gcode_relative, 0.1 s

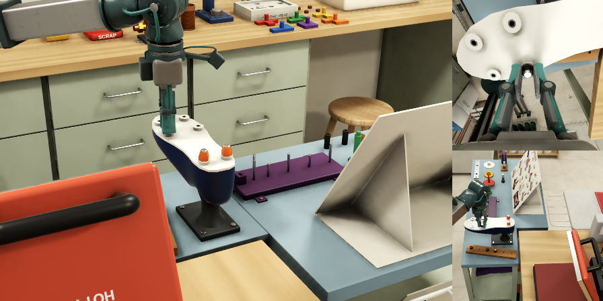R 640 -563 170, 0 0 -100, -26 -97 0, 15. Base. Camera 215 -1620 667, 41 80 -44, 89 -46 1

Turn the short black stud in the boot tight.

G91 G1 X0.0 Y0.0 Z0.0 A0.0 B0.0 C-11.9 S0.0
